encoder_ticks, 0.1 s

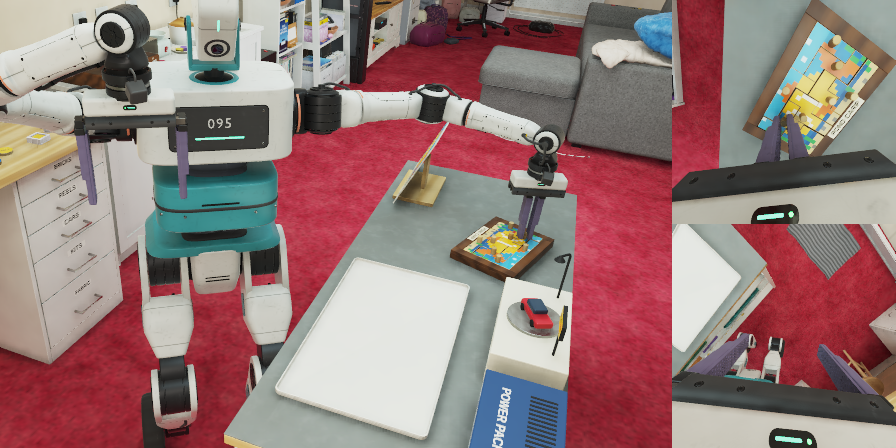R joints 118 34 -78 92 -64 115 -114, 409 -162 347, 0 0 -100, 0 -100 0, 128. L joints 100 107 -103 62 -91 86 119, 183 767 44, 0 0 -100, -28 -96 0, 11. Torso joints 299. Base. Camera 1351 -136 825, -82 28 -50, 28 96 7
3387,2439,1158,3097,1322,3356,753,128,3190,3261,873,2753,1013,3022,3405,11,299,0,0,2048

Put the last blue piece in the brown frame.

3387,2438,1157,3096,1322,3356,753,128,3189,3258,863,2748,1019,3013,3402,0,299,0,0,2048
